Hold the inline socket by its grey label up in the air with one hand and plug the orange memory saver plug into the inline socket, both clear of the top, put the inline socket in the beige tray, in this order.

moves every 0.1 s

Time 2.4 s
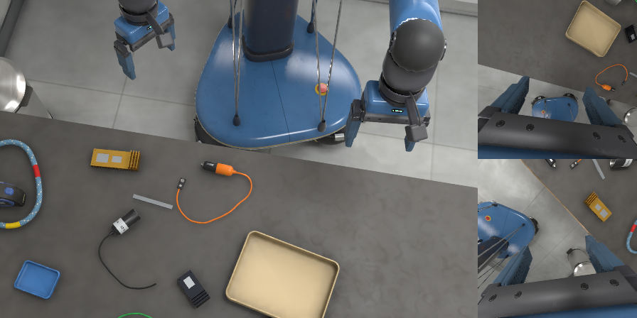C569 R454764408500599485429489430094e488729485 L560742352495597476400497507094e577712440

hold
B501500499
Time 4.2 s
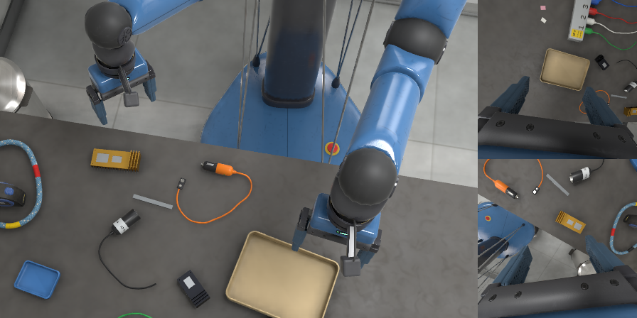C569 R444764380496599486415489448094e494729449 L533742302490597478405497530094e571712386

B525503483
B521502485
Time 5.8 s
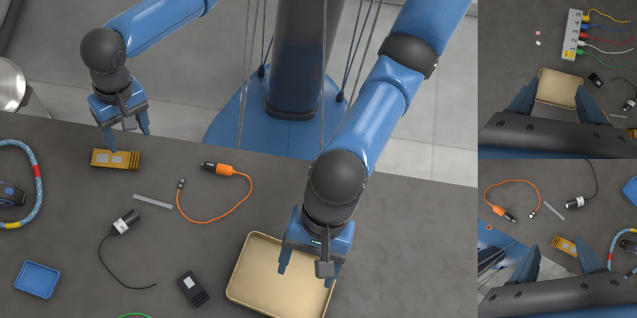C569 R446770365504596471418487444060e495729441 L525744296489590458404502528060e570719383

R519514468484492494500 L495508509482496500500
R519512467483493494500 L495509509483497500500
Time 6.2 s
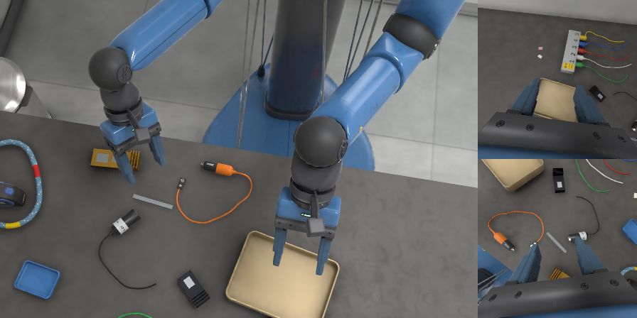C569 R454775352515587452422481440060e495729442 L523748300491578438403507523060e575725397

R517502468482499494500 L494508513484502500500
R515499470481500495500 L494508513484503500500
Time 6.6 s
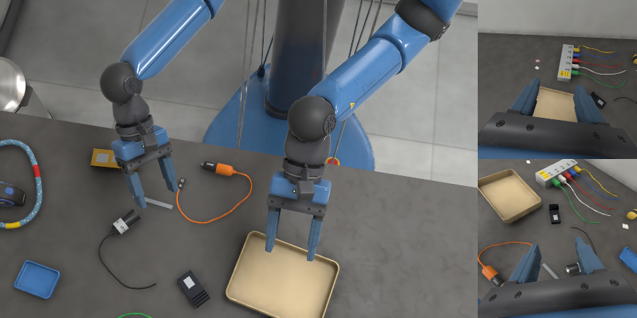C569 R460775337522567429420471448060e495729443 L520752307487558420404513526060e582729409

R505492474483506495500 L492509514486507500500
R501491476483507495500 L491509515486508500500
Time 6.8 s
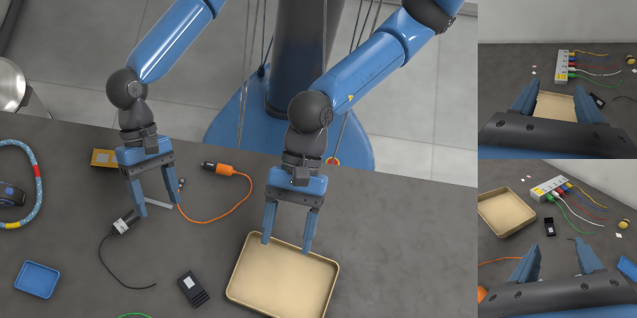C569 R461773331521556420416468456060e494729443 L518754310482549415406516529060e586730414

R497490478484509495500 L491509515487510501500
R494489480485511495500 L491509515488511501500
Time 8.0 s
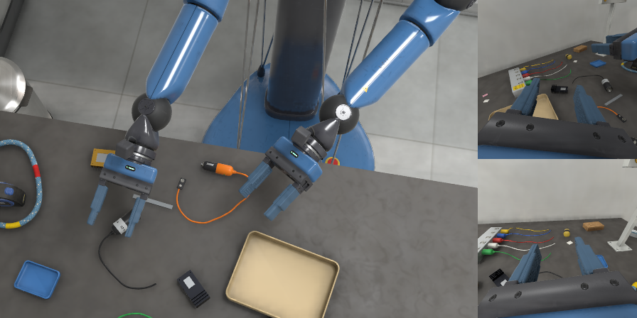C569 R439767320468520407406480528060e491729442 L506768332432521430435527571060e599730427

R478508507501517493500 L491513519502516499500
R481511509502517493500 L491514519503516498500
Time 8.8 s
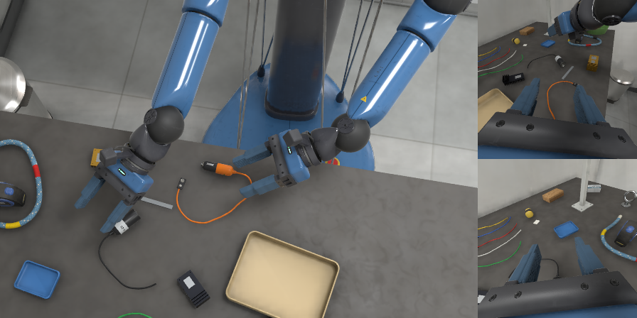C569 R428781330438546437427496568060e489730440 L499781351410538477483518597060e596730425

R506516509508509489500 L494513518507515492500
R510516508509507489500 L495513518507514491500
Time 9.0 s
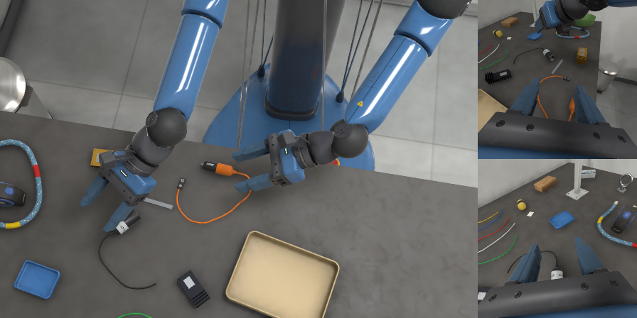C569 R430784332438555444431497572060e488730439 L497784355411545489495514599060e594730422

R513515508509506488500 L495512518507514490500
R516513507508504488500 L496512517507514489500
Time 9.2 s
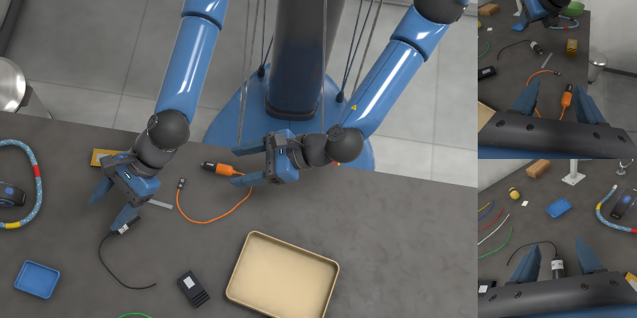C569 R433788334442564450434499575060e488730438 L496787359414552501507509599060e592730420

R518510505508503489500 L497512516506513489500
R516507504507502491500 L498509512505510491500
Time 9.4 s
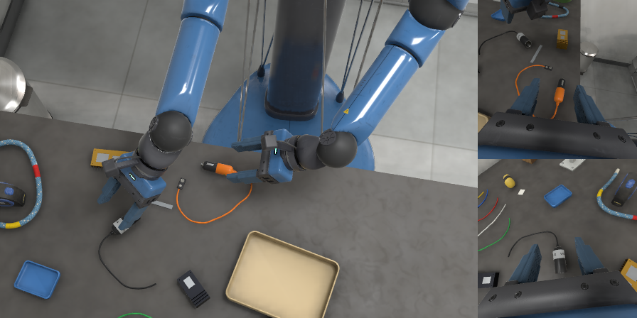C569 R437790335446571455435499576060e487730437 L496789362419558511516503599060e590730416

R512505503505501493500 L499506509504507493500
R506502501 L499502505502504496500
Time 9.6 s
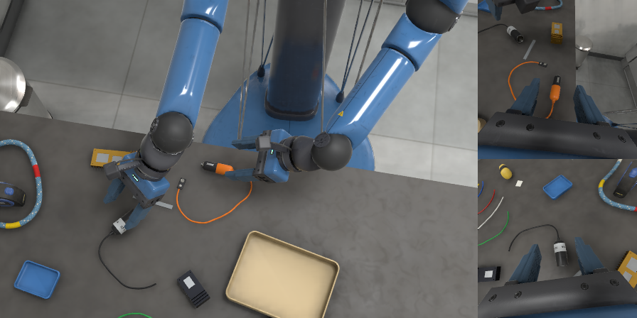C569 R439791335449575458436500577060e487730436 L496790364423561516521500598060e588730414

R502500500 L500500501
hold
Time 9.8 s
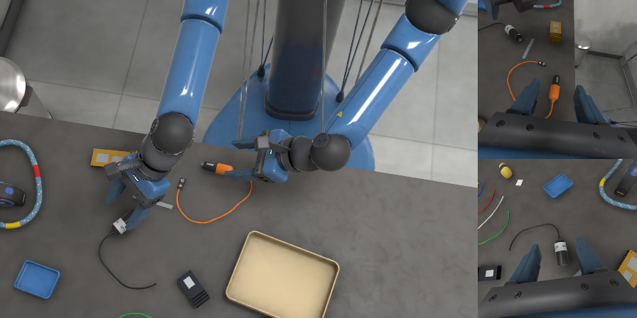C569 R440791335449575458436500577060e487730436 L496790364423562517521500598060e588730414

hold
R497508498 L495508501500501501500
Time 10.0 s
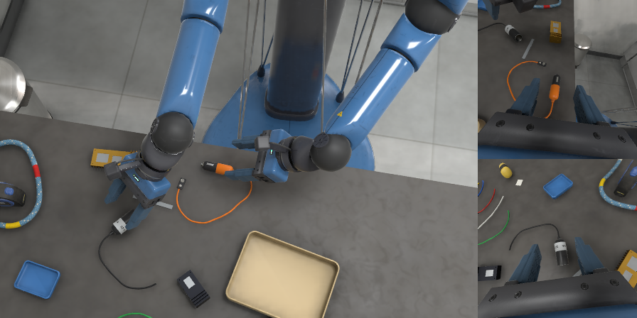C569 R440791335449575458436500577060e487730436 L495791364423561517521500598060e588730414

R494518496500501500486 L490517503500501501482
R491526494 L488525503500501500500
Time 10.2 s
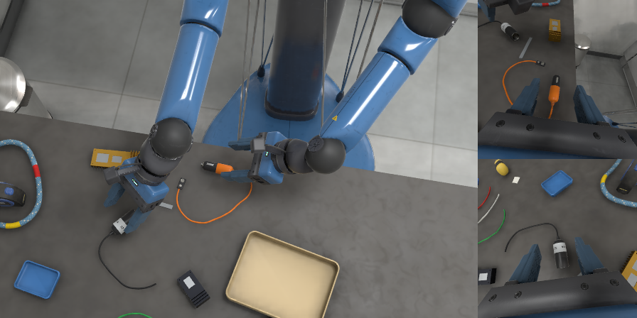C569 R438795334449575458436500577060e487730434 L494794364423561518522500598060e586729412

R491530493 L488530503500501500500
R494527495 L491527502500501500500
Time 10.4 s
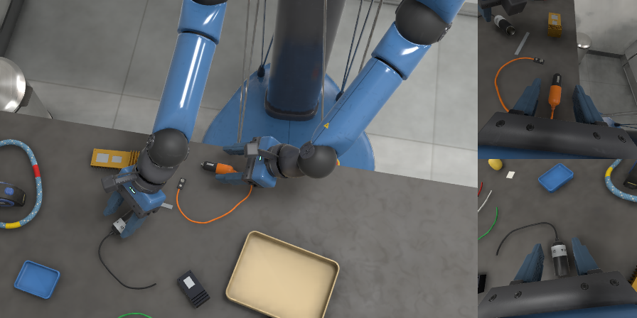C569 R436801333449575458436500577050e486730430 L491801365423561519523500597056e583729408

R497520498 L495520501
R498512499 L497513501
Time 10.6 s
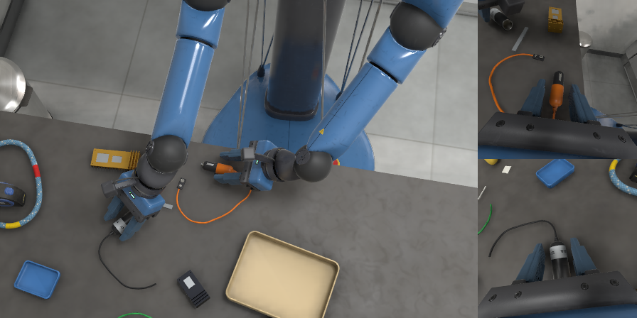C569 R435807332449575458436500577046e485730427 L489806365423561519524500597042e580728405

R499507500 L499508502
R500503500
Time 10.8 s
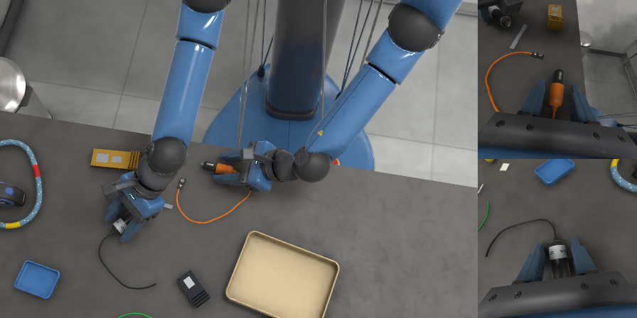C569 R435808332449575458436500577046e484730426 L489808366423561519524500597042e579727404

hold
hold
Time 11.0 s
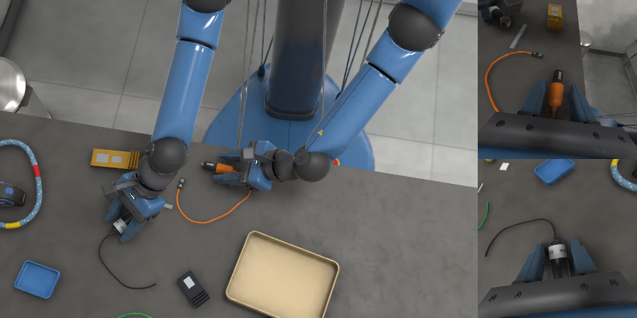C569 R435808332449575458436500577046e484730426 L489808366423561519523500597042e579727404

R500499500500500500460 L500500499500500500460
R500500500500500500460 L500500500500500500460
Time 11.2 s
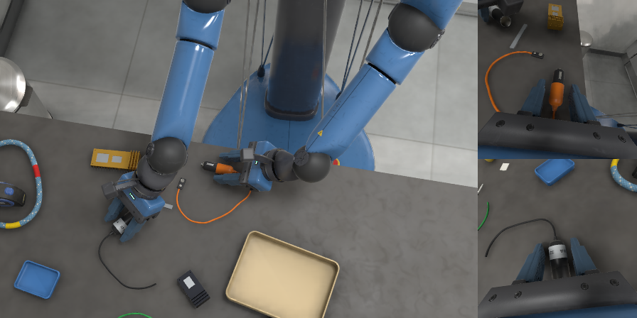C569 R435808332449575458436500577046e484730426 L489808365423561519523500597042e579727404

R500500500500500500460 L500500500500500500460
hold
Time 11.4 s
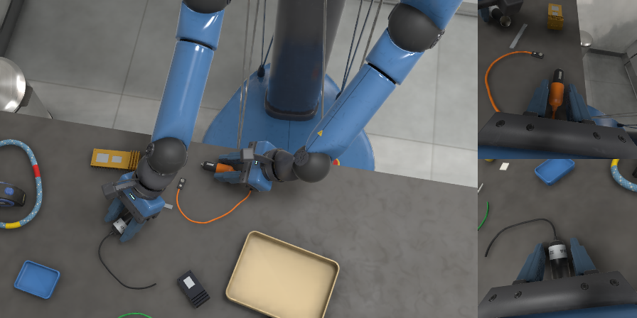C569 R435808332449575458436500577038e484730426 L489808365423561519524500597025e579727404

L500499500500500500468
R500500501500500500470
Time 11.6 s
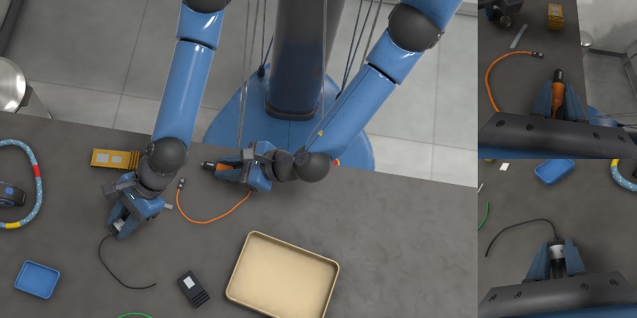C569 R435808332449575458436500577027e484730426 L489808365423561519524500597022e579727404

hold
hold
R500499500
hold
hold
R500500500
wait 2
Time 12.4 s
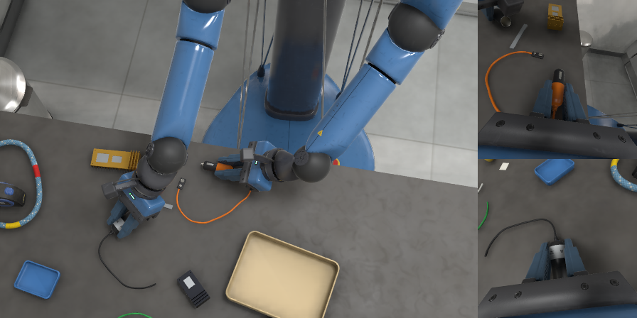C569 R435808332449575458436500577027e484730426 L489808365423561519524500597022e579727404

R500489499498500501500 L500489500
R500478499494501501500 L501477500
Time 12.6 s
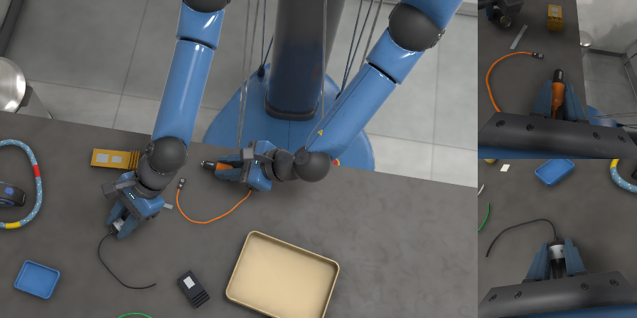C569 R435807332449574457436501577027e485730427 L489806365423561519523500597022e580728405

R502465499489502500500 L502464500503497499500
R503455498485504500500 L502453499506494498500
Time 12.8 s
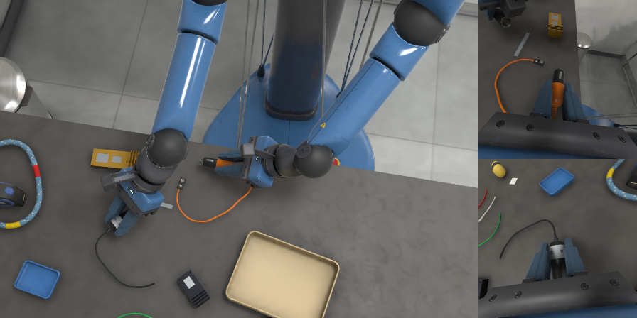C569 R435799331448571452438507578027e486730432 L489798365423561518522498598022e583729409

R505450497483504499500 L504449498507493498500
R507450496482504497500 L505449496508492498500
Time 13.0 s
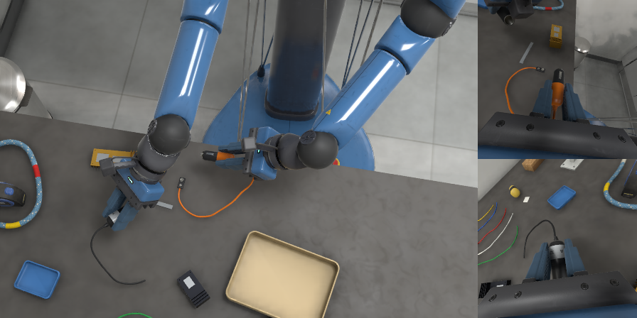C569 R436791331447566447440514579027e488730437 L490790365423562518518494598022e586730413

R510451495483503496500 L506449494510491497500
R513453494483502496500 L508450493511491497500
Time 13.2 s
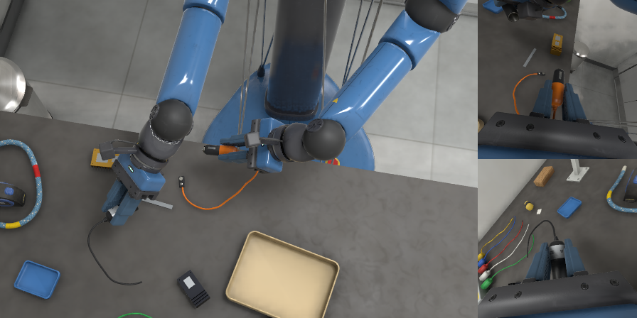C569 R438780330447560440443527577027e489729442 L491778364423562516511487599022e588730415

R517454494483502494500 L510451490511491498500
R520455494483501493500 L511453489512490499500
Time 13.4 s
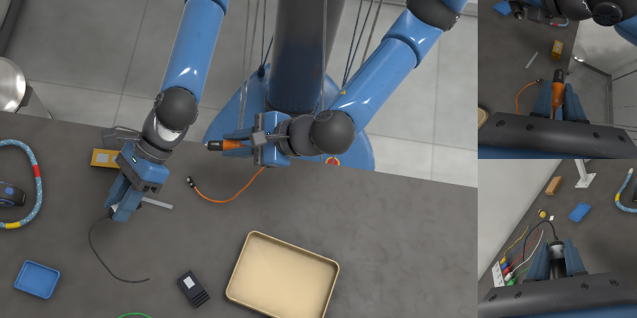C569 R441770329448554434445538574027e489729446 L493767362424563516503479598022e589730415

R524459493484500492500 L513457488512489499500
R527463493485498490500 L515461486513489499500
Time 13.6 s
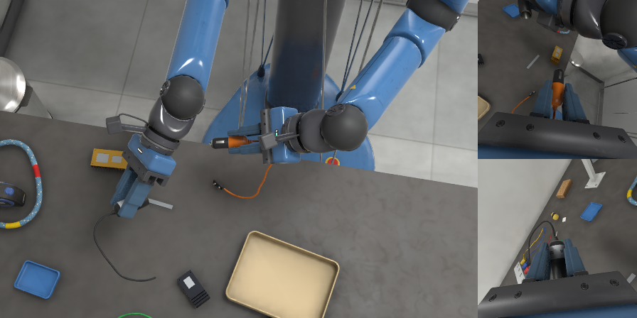C569 R447758327451547426449553567027e489728449 L497755359423562515493468594022e589730414

R529467493486497489500 L515465484513489500500
R530473494488497489500 L515470483513488500500
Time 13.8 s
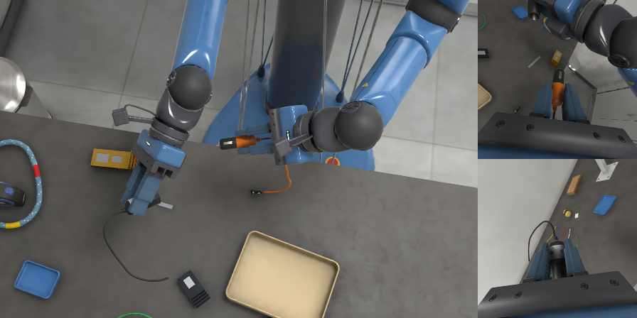C569 R454750326457542420453565560027e488728452 L500747355422560515485459590022e588730413

R531479494489497488500 L515476483514488501500
R532483495490497487500 L513481483514488502500
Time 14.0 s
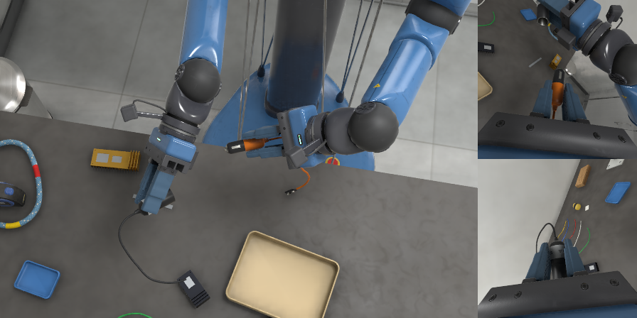C569 R459746325461540417456571555027e487727453 L503742352421559513478452585022e588729411

R532487496492496487500 L512485483513488502500
R531490497493496487500 L510489484513489503500
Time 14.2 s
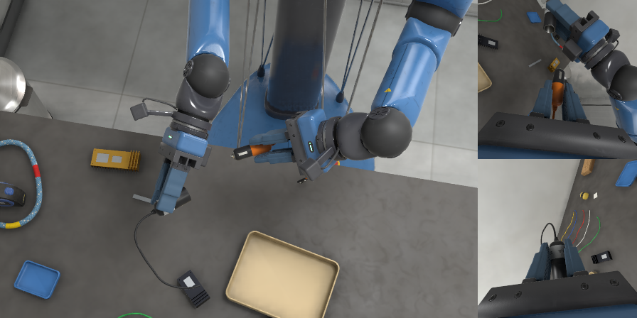C569 R468742323468537413464581547027e486727454 L507738348418556512470441575022e588729410

R529493498494497487500 L507493485513488504500
R527496500495497486500 L505496485512488504500
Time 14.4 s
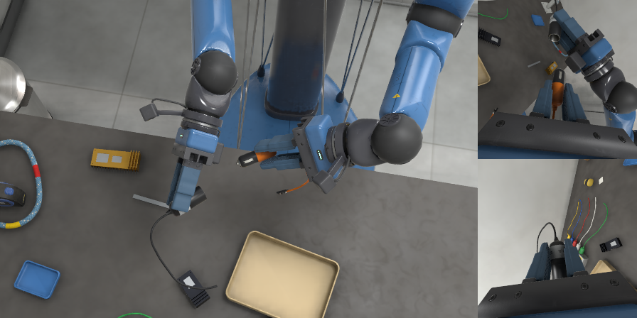C569 R474741323474536410472586542027e484727455 L508736344415552510466432565022e588729409

R524499502496498486500 L501499486512488504500
R521500503497498487500 L498501487512488505500
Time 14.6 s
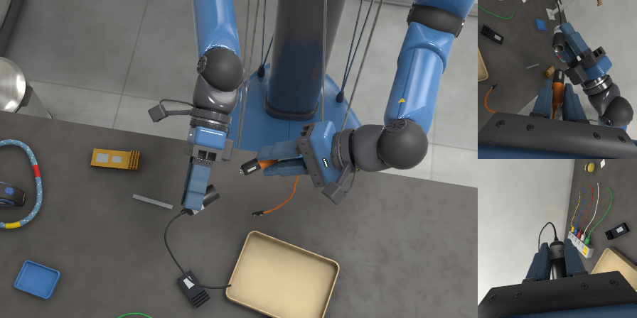C569 R479740323478535409479589540027e483727456 L509736342414550508463427558022e588729408

R515501503498499489500 L496501491509491505500
R509501503499500492500 L496502495506494503500
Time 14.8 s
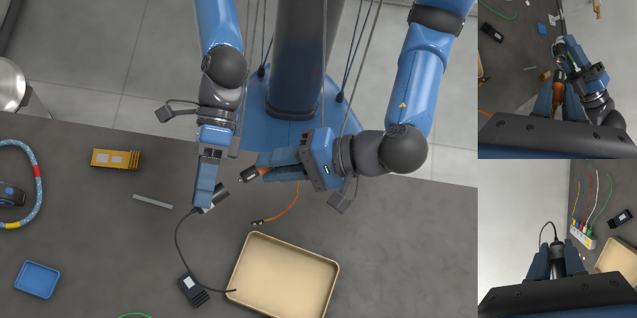C569 R483741324483535408489592537027e482726457 L508736339411545504462420546022e588729409

R504500502 L497501498503496501500
hold
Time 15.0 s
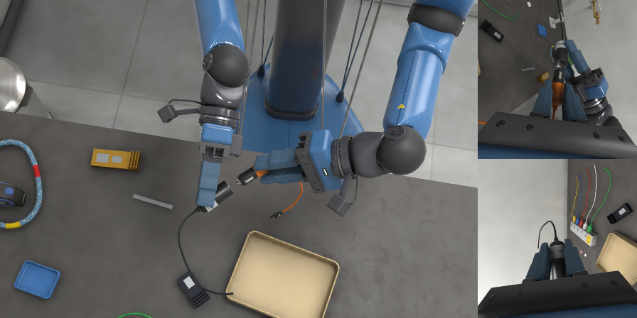C569 R484741324484536408492592537027e482726457 L507737338410544503461419543022e589729409

hold
hold
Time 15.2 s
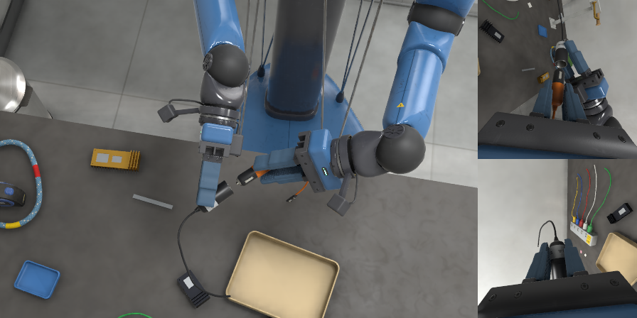C569 R484741324484536408491592537027e482726457 L507737338410544502461419543022e589729409

hold
hold
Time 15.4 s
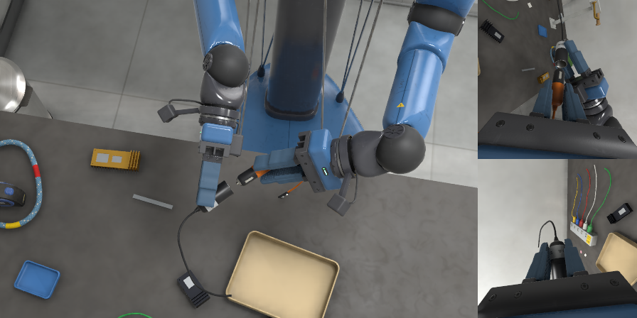C569 R484741324484536408491592537027e482726457 L507737338410544502461419543022e589729409

hold
hold
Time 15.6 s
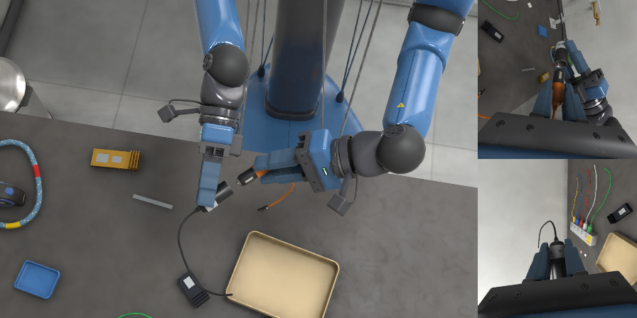C569 R484741324484536408491592537027e482726457 L507737338410544502461419543022e589729409

hold
hold
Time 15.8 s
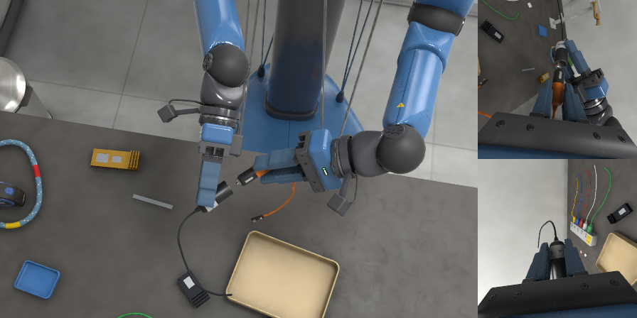C569 R484741324484536408491592537027e482726457 L507737338410544502461419543022e589729409

hold
hold
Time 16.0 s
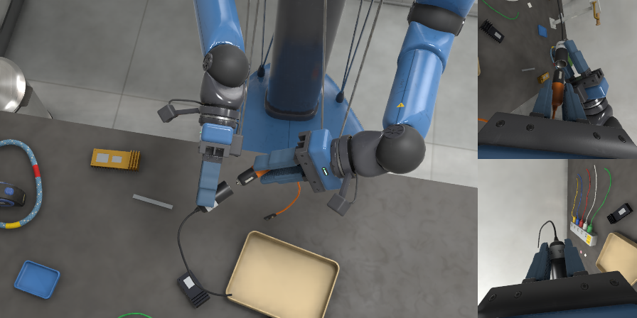C569 R484741324484536408491592537027e482726457 L507737338410544502461419543022e589729409

hold
hold
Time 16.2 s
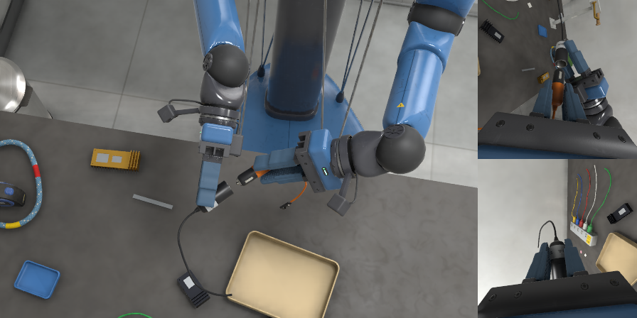C569 R484741324484536408491592537027e482726457 L507737338410544502461419543022e589729409

hold
hold
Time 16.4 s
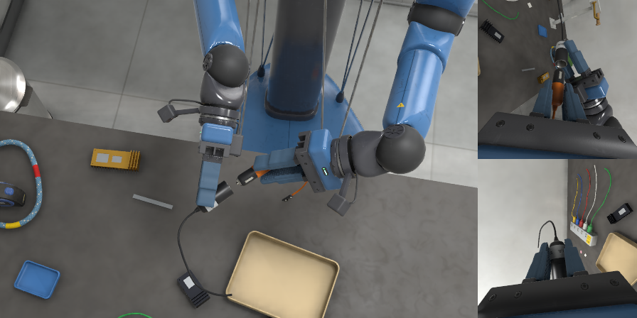C569 R484741324484536408491592537027e482726457 L507737338410544502461419543022e589729409

hold
hold
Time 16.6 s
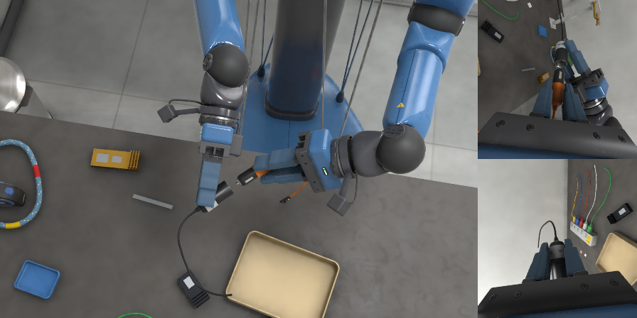C569 R484741324484536408491592537027e482726457 L507737338410544502461419543022e589729409

hold
hold
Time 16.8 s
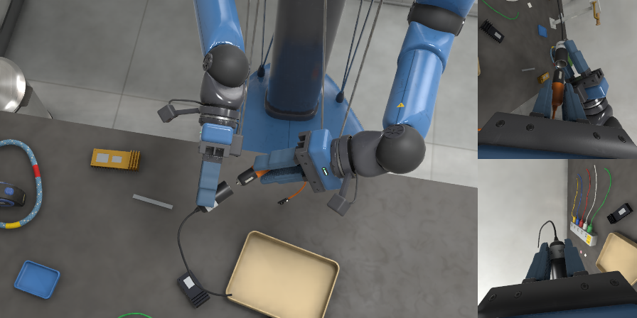C569 R484741324484536408491592537027e482726457 L507737338410544502461419543022e589729409

hold
hold
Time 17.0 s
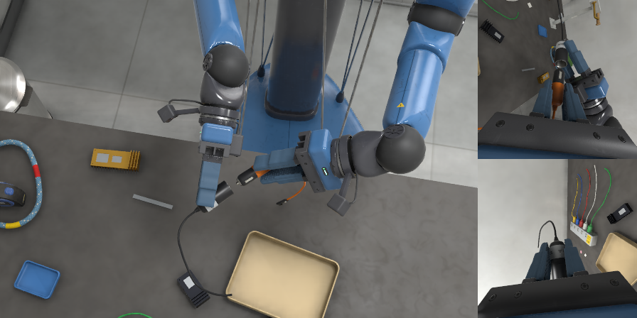C569 R484741324484536408491592537027e482726457 L507737338410544502461419543022e589729409

hold
hold
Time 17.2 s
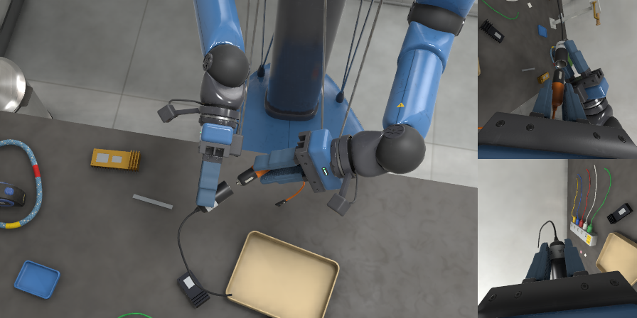C569 R484741324484536408491592537027e482726457 L507737338410544502461419543022e589729409

hold
hold
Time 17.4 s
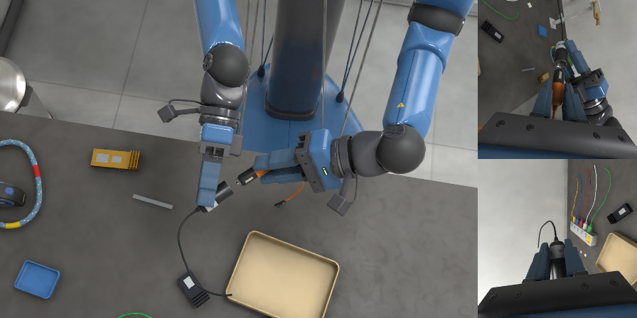C569 R484741324484536408491592537027e482726457 L507737338410544502461419543022e589729409

hold
hold
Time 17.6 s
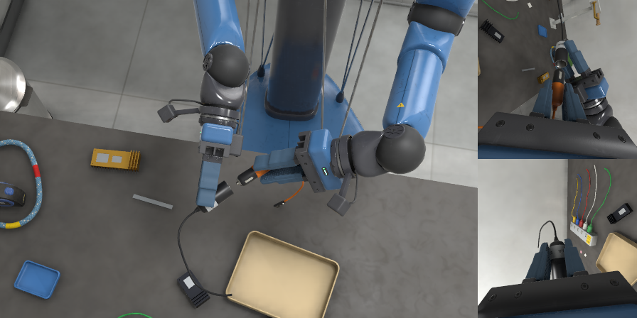C569 R484741324484536408491592537027e482726457 L507737338410544502461419543022e589729409

hold
hold
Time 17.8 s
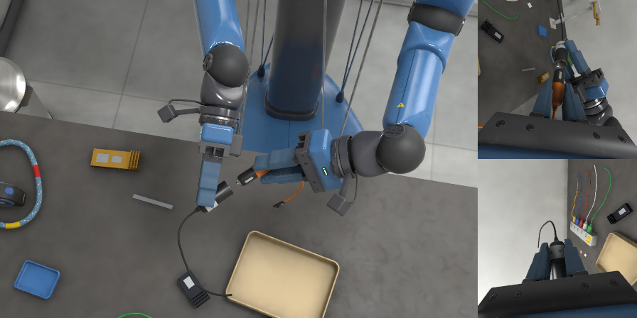C569 R484741324484536408491592537027e482726457 L507737338410544502461419543022e589729409

hold
hold
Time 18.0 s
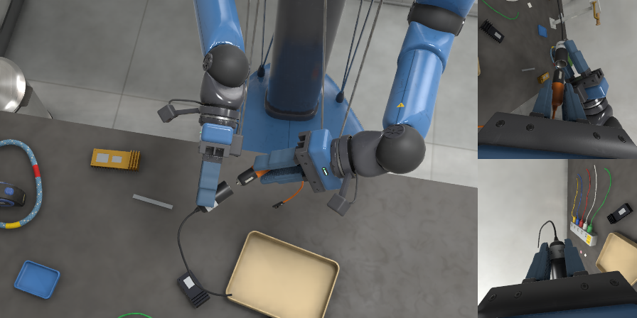C569 R484741324484536408491592537027e482726457 L507737338410544502461419543022e589729409

hold
hold
